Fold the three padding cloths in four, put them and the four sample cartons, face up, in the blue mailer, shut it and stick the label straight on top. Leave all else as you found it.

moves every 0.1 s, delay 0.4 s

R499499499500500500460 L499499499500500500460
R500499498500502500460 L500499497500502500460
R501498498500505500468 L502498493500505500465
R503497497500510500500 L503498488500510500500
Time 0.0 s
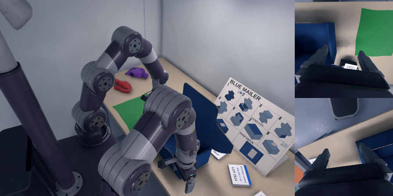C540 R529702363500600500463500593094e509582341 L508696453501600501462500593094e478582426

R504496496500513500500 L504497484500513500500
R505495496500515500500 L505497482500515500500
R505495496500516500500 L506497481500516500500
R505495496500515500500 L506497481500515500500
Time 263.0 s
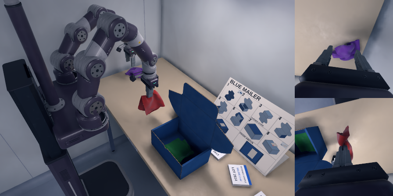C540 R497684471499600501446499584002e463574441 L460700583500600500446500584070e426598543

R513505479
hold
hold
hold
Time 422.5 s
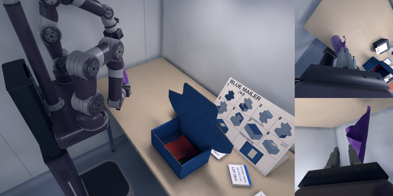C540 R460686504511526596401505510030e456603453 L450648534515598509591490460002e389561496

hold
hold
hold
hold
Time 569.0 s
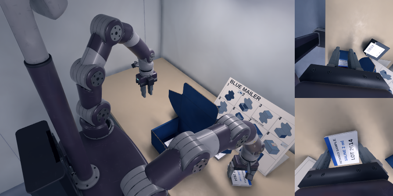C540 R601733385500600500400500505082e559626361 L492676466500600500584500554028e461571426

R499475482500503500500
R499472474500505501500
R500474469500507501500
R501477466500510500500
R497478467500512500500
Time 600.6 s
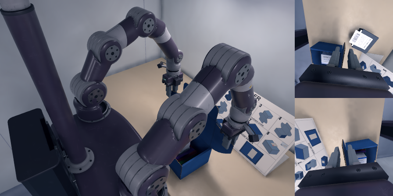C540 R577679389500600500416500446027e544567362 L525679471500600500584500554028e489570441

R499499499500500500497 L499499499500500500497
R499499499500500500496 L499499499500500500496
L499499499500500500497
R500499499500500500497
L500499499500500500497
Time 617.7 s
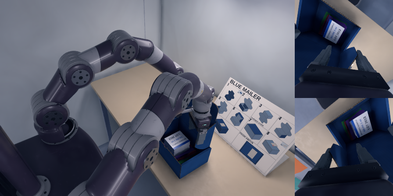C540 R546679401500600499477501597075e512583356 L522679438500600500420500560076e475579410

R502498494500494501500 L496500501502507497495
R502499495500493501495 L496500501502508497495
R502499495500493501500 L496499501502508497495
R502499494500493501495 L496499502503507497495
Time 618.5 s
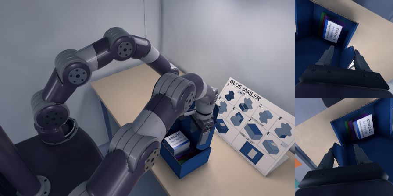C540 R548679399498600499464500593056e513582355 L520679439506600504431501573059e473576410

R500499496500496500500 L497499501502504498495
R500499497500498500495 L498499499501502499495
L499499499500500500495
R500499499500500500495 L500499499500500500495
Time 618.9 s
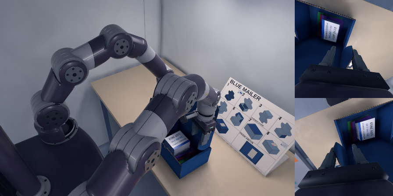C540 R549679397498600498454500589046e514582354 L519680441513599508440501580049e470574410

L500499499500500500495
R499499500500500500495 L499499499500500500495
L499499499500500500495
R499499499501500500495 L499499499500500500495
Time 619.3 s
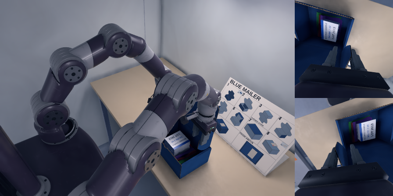C540 R549679396498600498452500588036e514582354 L518680441514599509442501581040e469573410

L500499499500500500495
R500499499500500500495 L500499498500500500495
L499499498500500500495
R499499499500500500495 L499499499500500500495
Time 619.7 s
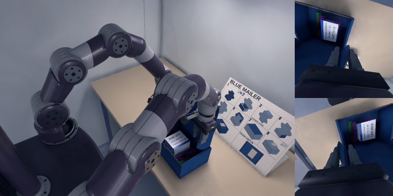C540 R549679396498600498452500588026e514582354 L518680441514599509442501581030e469573410

L499499499501500500495
R499499499500500500495 L500499499501500500495
L500499499500500500495
R499499499500500499497
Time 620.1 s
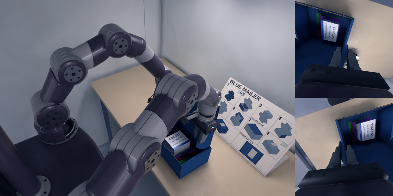C540 R549679396497600498452500588016e514582354 L518680441514599509442501581020e469573410

L499499499
R499499499500500500497
hold
hold
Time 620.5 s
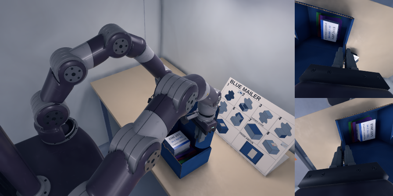C540 R549679396498600498452500588007e514582354 L519680441514599509442501581012e470573410

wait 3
R499500498501500499500 L498500498501500498500
R498501498502500498500 L497501497502500497500
R497502497502500498500 L497501496502500496500
R496502497502500497500 L497501496502500496500
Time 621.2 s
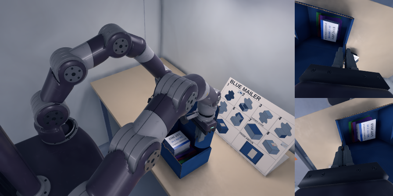C540 R549679396498600498452501588006e514582354 L518680441514599509442501581012e470573410

R496502497502500497500 L496502497503500496500
R497502498502500498500 L497502497503500496500
R497502498502500498500 L497502497503500496500
R497502497502500497500 L497501497503500496500
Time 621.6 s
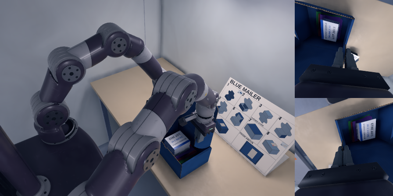C540 R548680396501600501452500588006e513580353 L517681440519598511442502581012e468572409

R497502497502500497500 L496502497503500496500
R497502497502500497500 L497502497503500495500
R497502497502500497500 L497502497503500495500
R497502497502500498500 L497502498503500495500
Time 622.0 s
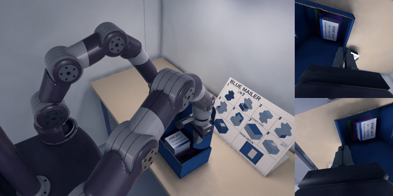C540 R547681395505600504452499588006e512578353 L516682440525596516442502581012e467571408

R497502497502500498500 L497502497503500496500
R497503497501500497500 L497502497503500496500
R497503497502500497500 L497503497503500495500
R497503498502500497500 L498502498503500495500
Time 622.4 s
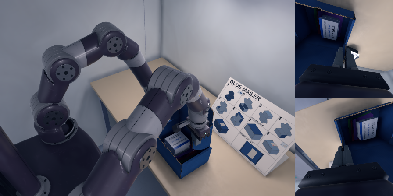C540 R546682394511599507452499588006e510575352 L515683439532593520442502581012e466571408

R497503498502500497500 L498502497503500496500
R497503497502500498500 L497503497503500496500
R497503497501500498500 L497503497503500495500
R497503497501500497500 L497502498503500495500
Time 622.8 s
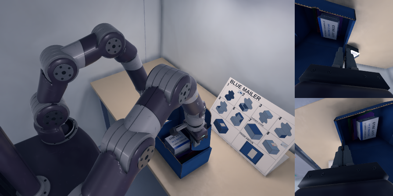C540 R545683394515598510452498588006e509574352 L514685438538589524442503582012e465571407

R497503497502500497500 L497502498503500496500e503504501
R497502497502500498500 L498502497503500496500
R497503497502500498500 L498503497503500495500
R497503497502500497500 L497503497503500495500
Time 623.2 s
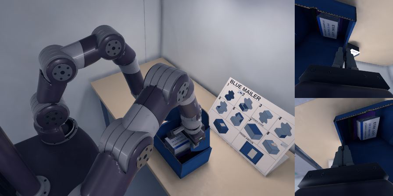C540 R544685393520597513452498587006e508574352 L513686438544585528442503582012e465573407

R497503497502500497500 L497503498503500495500
R496503498502500497500 L498503498504500496500
R496503498502501497500 L498502498504500496500
R496503497502500498500 L498502497503500495500
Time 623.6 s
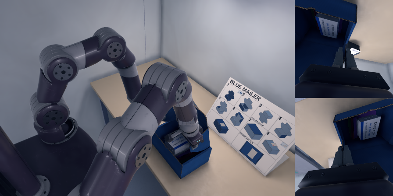C540 R543686392524596516451498587006e507573352 L512688437550581531443504582012e465575407

R496504497502500498500 L498503497503500495500
R496504497502500498500e496505497 L498503498503500496500
R497504497502500497500 L498503498503500496500
R497504497502500497500 L498503498503500495500
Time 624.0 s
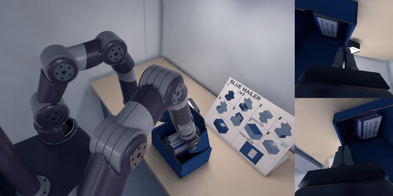C540 R543687392529594519452498588006e505574352 L512689437555576535443504582012e466578408

R497503497502500498500 L498503498503500495500
R497503497501500498500 L498503498503500495500
R497504497502500497500 L498503498503500496500
R497504498502500497500 L498503498503500496500
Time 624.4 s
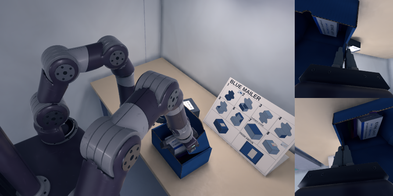C540 R542689392533592522451497587006e502577349 L511691436560571538443504582012e466582408

R497503498502500498500 L498502498503500496500
R498502498501500498500 L498502498502500497500
L499501498501500498500
hold
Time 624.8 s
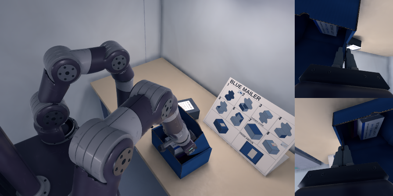C540 R541691391538589525451497587006e499581346 L510693436565564541443505582012e467587408

hold
hold
hold
L499499499500500500488
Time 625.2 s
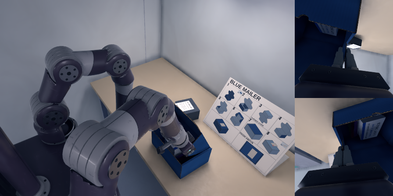C540 R540692391540588526451497587006e497583344 L510694435568560543444505582012e468590409

hold
hold
L500499499
hold
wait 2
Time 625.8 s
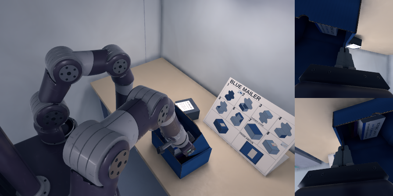C540 R540692391540588525451497587006e497583344 L510694435567560543443504582003e468590409

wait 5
R499500499500500500540 L500499499500500500500
R499500499500500500540 L500499499501499500500
R500500500501500500540
R500499499501500500540
R499499499500500500539
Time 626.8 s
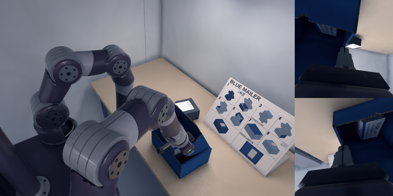C540 R540692391540588525451497587006e497583344 L510693435567560544443503582002e468590408

R499499499
hold
hold
hold
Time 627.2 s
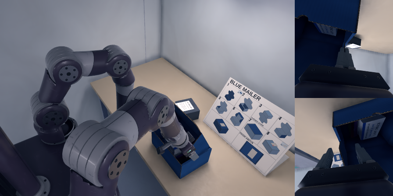C540 R540692391540588526451496587084e496584343 L510693435566560545443502582002e468590407

R497493496499497500500
R494485493497493499500
R491477491495490498500
R489473490493487497500
R487471491493485498500
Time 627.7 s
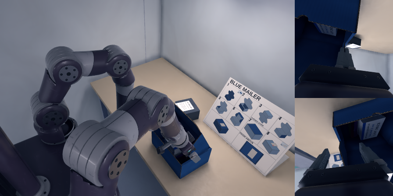C540 R540692391540588526451496587094e497583344 L510693435566560545443502582002e468590407

R487471492494485499500
R487473492495485498500
R487474492495485498500
R488474494495485499500
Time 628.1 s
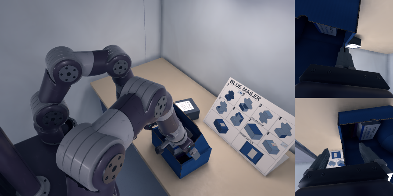C540 R537683388538589525439504579094e494573341 L510693435566560545443502582002e468590407

R490475496494485499500
R493476499494485498500
R495477501495484498500 L499499500
R497478503495484498500
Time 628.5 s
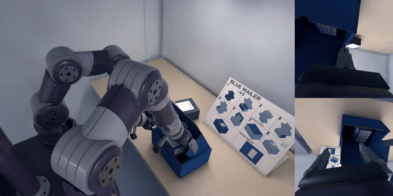C540 R531670385535590527423511562094e491560337 L510694435566560545443502582002e469590407

R498478505494485498500
R498478507494485498500
R498479509495485498500
R498481510495485498500
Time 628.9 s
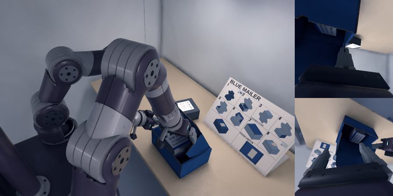C540 R528659384530591527411518541094e490549336 L510694435566560545443502582002e468590408

R499483511495485498500
R501486512495484498500
R503490513495484497500
R508492517495485497500
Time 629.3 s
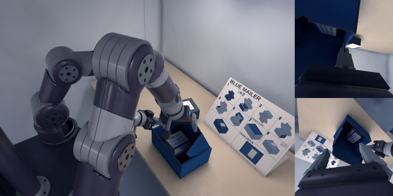C540 R527651387527593526405522521094e488546332 L510694435566560545443502582002e468590408

R514494521495486497500
R519495525495486496500
R522495527495486496500
R523496527495485496500
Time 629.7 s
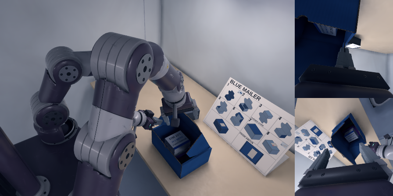C540 R528644393524594524404527493094e488546333 L510694435566560545443502582002e468590408

R522499526496486496500
R519506523496488497500
R516513518495491498500
R511517512496495499500
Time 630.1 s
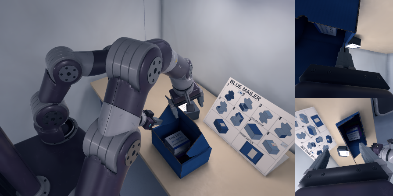C540 R536642404523595521409529469094e493552341 L510693435566560545443502582002e468590408

R505516506498498499500
R502509501
R500502499500500499500
hold
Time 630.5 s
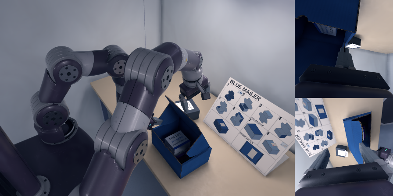C540 R544644414523596518417529452094e499563350 L510693435566560545443502582002e468590407

hold
R498501498
R497502497
R495503496
